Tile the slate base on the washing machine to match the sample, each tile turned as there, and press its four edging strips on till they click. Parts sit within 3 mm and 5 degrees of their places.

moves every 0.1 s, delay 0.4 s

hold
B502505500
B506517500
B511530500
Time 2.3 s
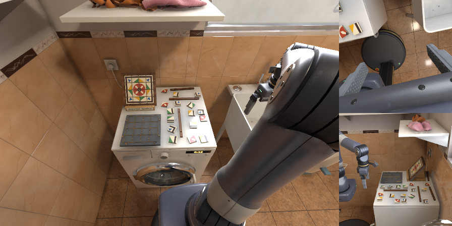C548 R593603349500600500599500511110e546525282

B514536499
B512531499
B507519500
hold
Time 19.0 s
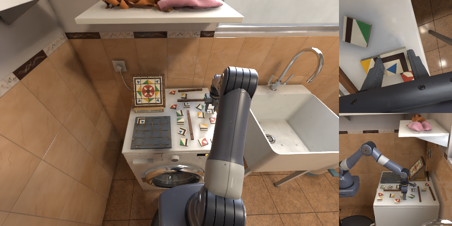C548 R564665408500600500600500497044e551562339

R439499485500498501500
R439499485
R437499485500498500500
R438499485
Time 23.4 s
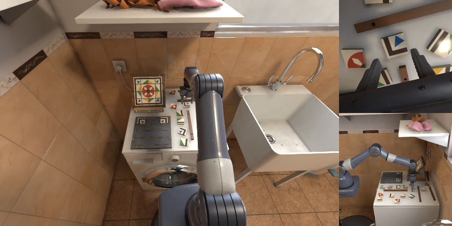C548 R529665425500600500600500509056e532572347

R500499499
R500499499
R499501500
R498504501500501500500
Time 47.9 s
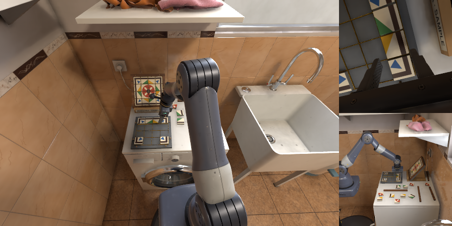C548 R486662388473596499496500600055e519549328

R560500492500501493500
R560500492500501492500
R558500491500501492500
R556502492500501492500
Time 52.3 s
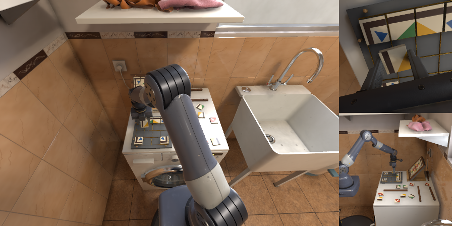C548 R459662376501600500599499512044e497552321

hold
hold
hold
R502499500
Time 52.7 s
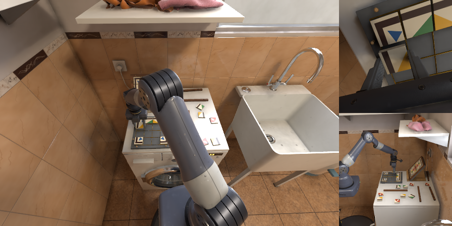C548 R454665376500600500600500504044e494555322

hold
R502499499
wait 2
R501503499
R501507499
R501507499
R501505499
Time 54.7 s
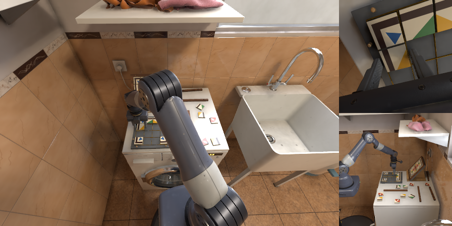C548 R455667376500600500600500504053e494555323

R558499529500499500500
R559500529500499500500
R558500529
R558499528500499499500
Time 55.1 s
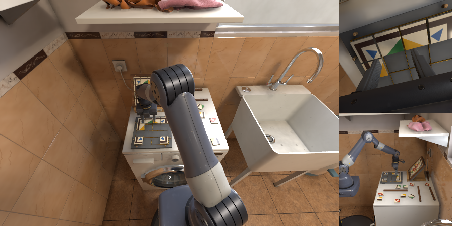C548 R470663385500600500600500505056e503552325

R556499527
R553502526501499500500
R535509517
R517513508
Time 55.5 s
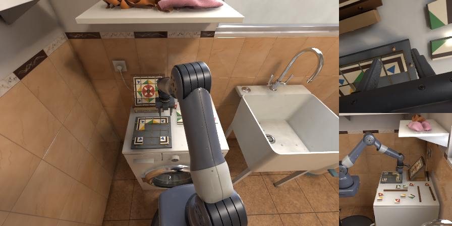C548 R495663398500600500600500506056e515554332

R505510502
hold
hold
hold
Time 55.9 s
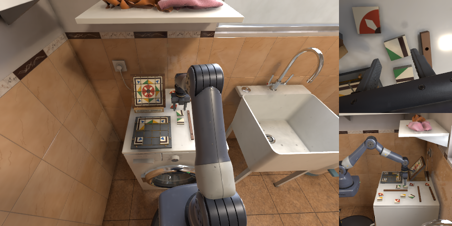C548 R516664408499600500600501508056e525559338

hold
hold
R500499499
R499499499
hold
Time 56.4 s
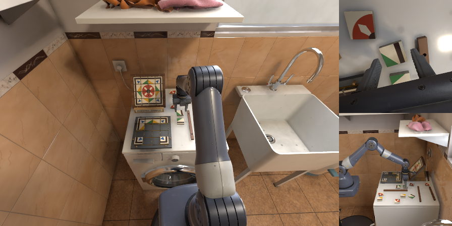C548 R517667409500600500600500508056e526561339

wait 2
R500507499500498500500
R499515499500497500500
R499515499500497500500
R499509498
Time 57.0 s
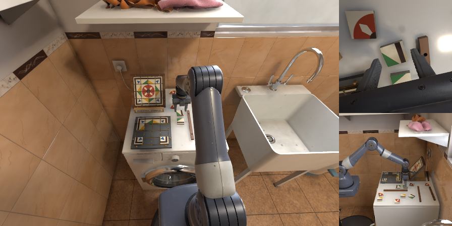C548 R517667409500600500600500508056e526560339

R500504499
R500501499500500500484
R501500499
hold
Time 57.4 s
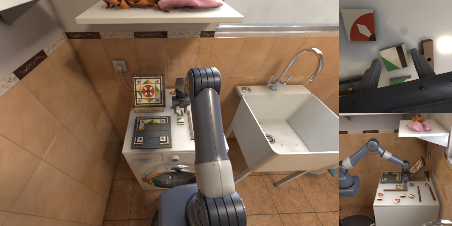C548 R516672409500600500599500511056e525563341

hold
R501498499
R500489499500500500495
R498479497
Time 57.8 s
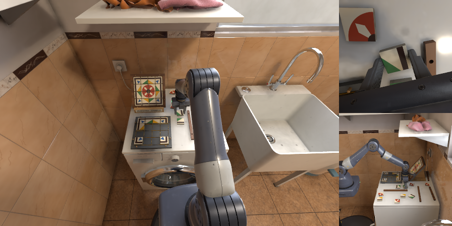C548 R516673409500600500599500511045e525564341

R488473485500501500500
R477474470500502500500
R466482459500503500500
R461493452500503500500
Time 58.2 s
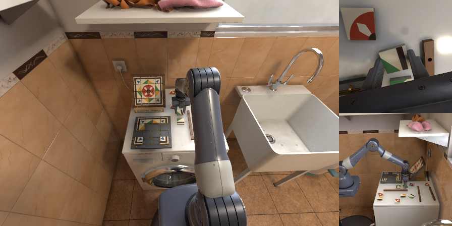C548 R516670409500600500599500511044e525563341

R460499450499503500500
R463500454499503500500
R475505467
R487510482500501501500
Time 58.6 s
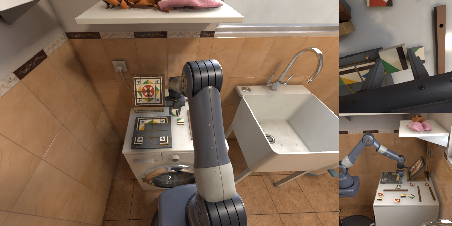C548 R505662395500600500600500508044e521552332

R496508493
hold
hold
hold
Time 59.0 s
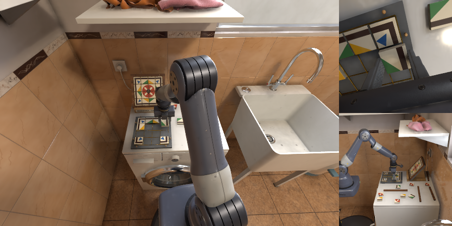C548 R491664379501600500600499505044e513545323

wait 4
R501504500
R501509500
R501508500
R501505499500501500500
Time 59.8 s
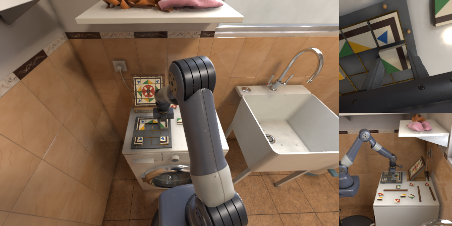C548 R491665378500600500600500504044e513546323

R501503499
R500502499500500500510
R500500499500500500509
hold
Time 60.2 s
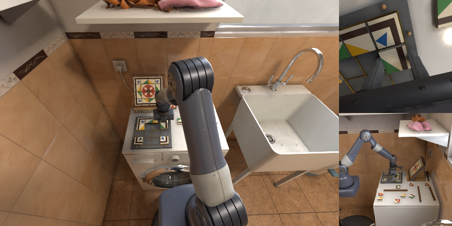C548 R491668378500600500600500504044e512547324

hold
R501498500
R502491500
R505484502500501500500
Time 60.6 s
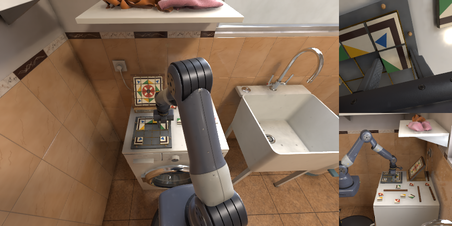C548 R491669378500600500600500504053e512548325

R519484513500506500500
R535488525500511500503
R546494532500514500500
R548498534500515500500
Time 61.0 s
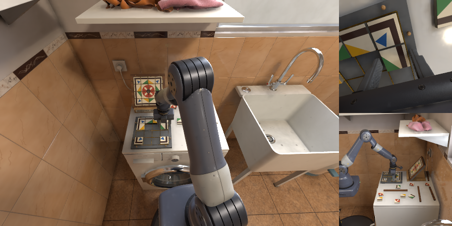C548 R491667378500600500600500503053e512547324

R549500534500515500500
R549499534501515500500
R550499535501516500500
R549500535500515499500
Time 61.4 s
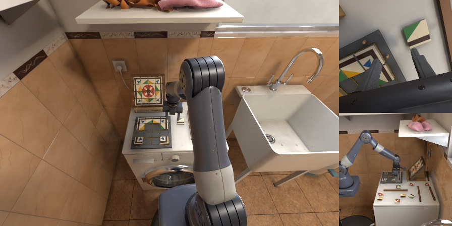C548 R506663390500600500599500486056e519547327

R548500534500515499500
R548500534501515500500
R547501533501515500500
R543503530500514499500
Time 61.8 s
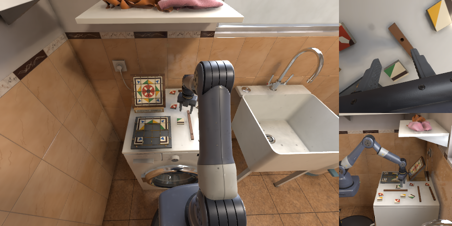C548 R527663405500600500593500464056e530554335

R529509520500509499500
R513513508501504500500
R503509502
hold
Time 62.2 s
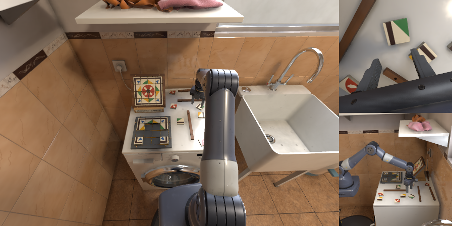C548 R548663420500600499583500444056e540565343

hold
hold
hold
hold
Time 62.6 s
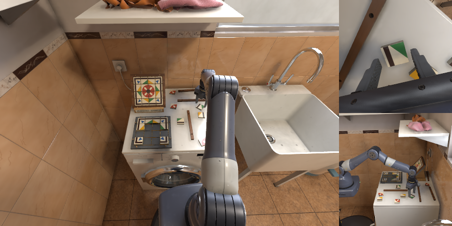C548 R553667424500600500579500439056e544574347

R499499499
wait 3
R500507498
R500514498
R500514498
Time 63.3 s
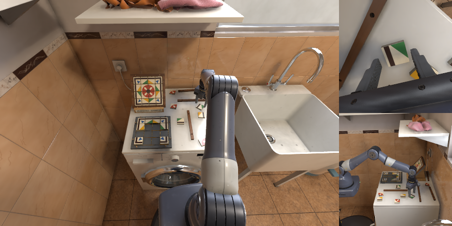C548 R553667424500600500579500439056e544574347

R500509499
R500504499
R500502499500500500484
hold
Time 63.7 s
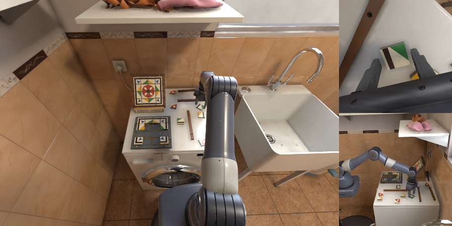C548 R553671424500600500579500439056e544575348

hold
hold
R500497499
R500490499500500500495
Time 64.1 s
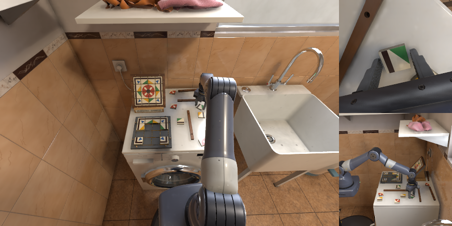C548 R553673424500600500579500439049e544576348

R498482498
R487474491500497500500
R474471483500494500500
R461480476500492500500
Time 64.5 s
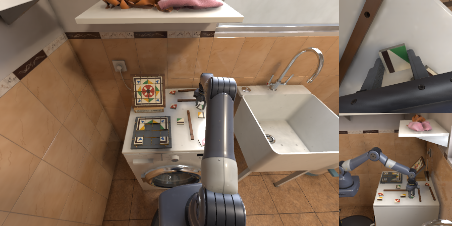C548 R553673423500600500579500439044e544576348

R452492471500491500500
R449499469500490500500
R448499468500489500500
R448499467499489500500
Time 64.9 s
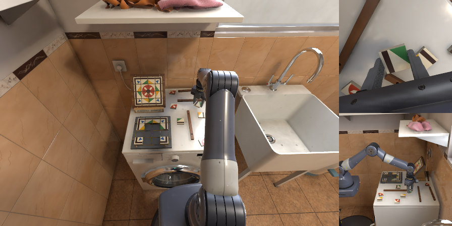C548 R545662419500600500583500444044e541567344

R448499467499490501500
R449499468500490501500
R450499469500489500500
R448499468500489500500
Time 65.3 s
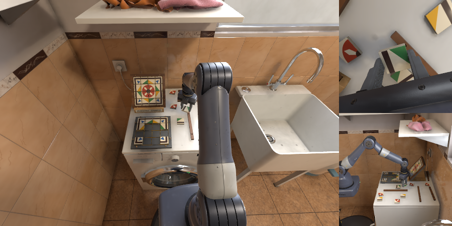C548 R523662406501600500591499458044e530556336

R449499468500490501500
R449499468500490501500
R450499468499489500500
R450499468499489500500
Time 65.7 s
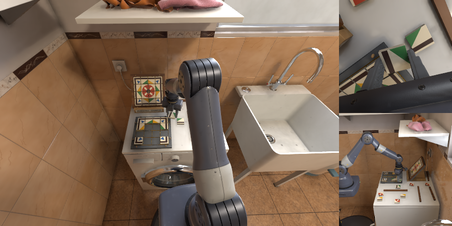C548 R500662392501600500596499473044e519550329

R450499469500490501500
R451499469500490501500
R455500472500491501500
R469506480500494501500
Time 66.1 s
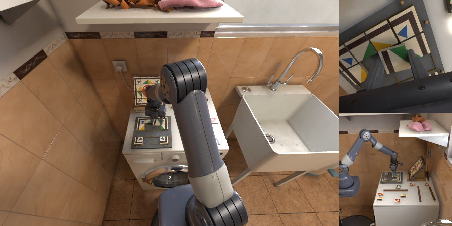C548 R478662378501600500599499488044e508547322

R485510490500497500500
R496507497
R499502499
hold
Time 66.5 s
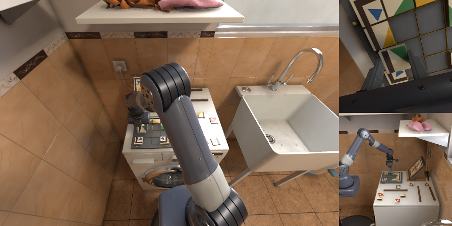C548 R457662366500600500600499502044e497547316

hold
hold
hold
R502499500
R503499500
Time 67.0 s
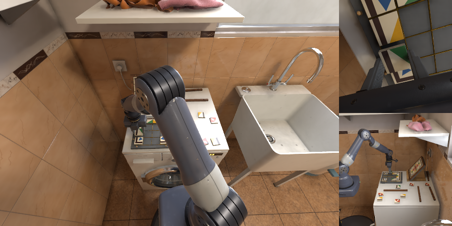C548 R455665364501600500600499504044e494549316

hold
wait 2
R501503499500499500500
R501507499
R501508499
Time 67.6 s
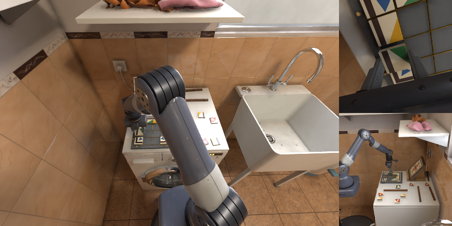C548 R455665364501600500600499504044e494549316

R501505500500500501500
R501503500
R501501499500500500510
R501500499500500500509
hold
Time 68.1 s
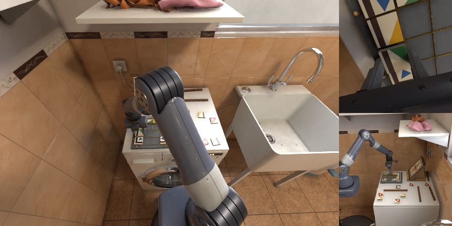C548 R455668364501600500600499504044e493550317

hold
R502498499
R502491500
R506483502
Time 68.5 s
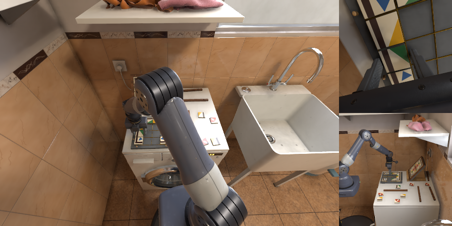C548 R455669364500600500600500504053e493551317

R523483508
R542489516500501500503
R553494521500502500500
R556498522
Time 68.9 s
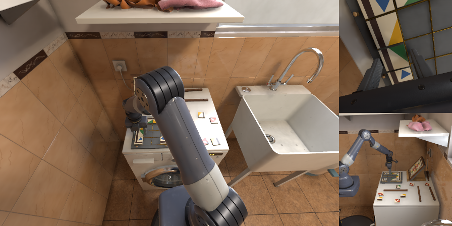C548 R456667364500600500600500504053e494550317

R557499522500501500500
R556500522500501500500
R557500522500502500500
R558500523
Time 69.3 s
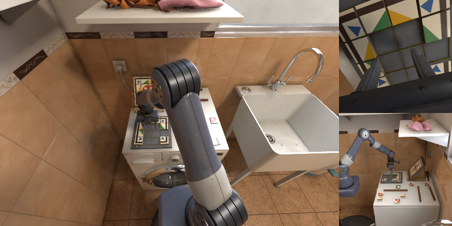C548 R474663372500600500600500503056e503546318

R557499522500501499500
R556499522500502499500
R556499522
R556500522
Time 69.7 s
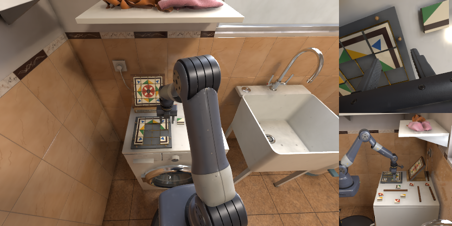C548 R498663382499600499600501501056e515545323

R556500522501501500500
R556500522501502500500
R555501522500502499500
R549503519
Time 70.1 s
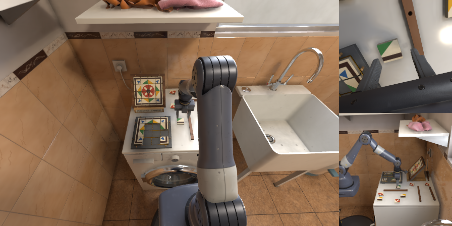C548 R523663392500600499600500499056e527548328

R533509512
R515513505501501500500
R504509501
hold
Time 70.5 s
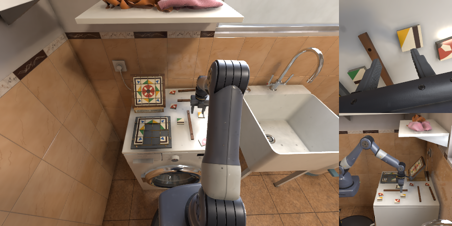C548 R546663402500600499600500497056e539553334

hold
hold
hold
hold
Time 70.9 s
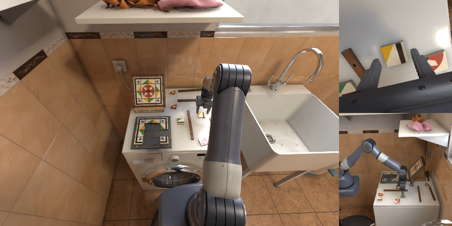C548 R553668405500600500600500496056e544558337

R499500499
hold
R499499499
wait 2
R500507499
R500513499
